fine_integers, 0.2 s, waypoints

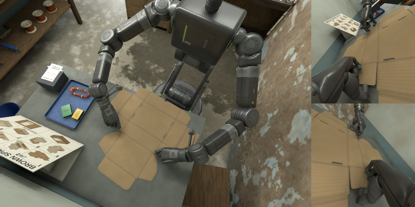R 583 -173 8, 7 11 -99, 50 85 13, 30, tips 15 16 108, 16 77 108, 6 44 74, -10 40 66, -22 39 60. L 587 148 6, 6 -11 -99, -49 86 -13, 30, tips 15 -15 108, 16 -77 108, 6 -44 75, -10 -40 66, -22 -39 60. Base. Camera 724 132 900, -37 -19 -91, -53 85 4
58295,-17334,815,8182,29894,1999,2985,1511,1553,10760,1632,7716,10761,597,4360,7408,-997,4040,6635,-2163,3911,5982,58727,14776,632,-7878,29995,-1946,2993,1469,-1531,10774,1609,-7691,10766,623,-4357,7466,-1002,-4018,6566,-2170,-3915,5984,0,0,0

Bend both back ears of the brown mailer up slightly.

58695,-16501,2214,8149,29775,2452,2684,1820,1865,10609,1630,7736,10730,599,4362,7419,-998,4040,6641,-2111,3924,5932,59026,14029,2032,-7845,29873,-2396,2630,1776,-1932,10570,1611,-7691,10774,624,-4357,7409,-1006,-4023,6547,-2112,-3927,5932,-3,5,2
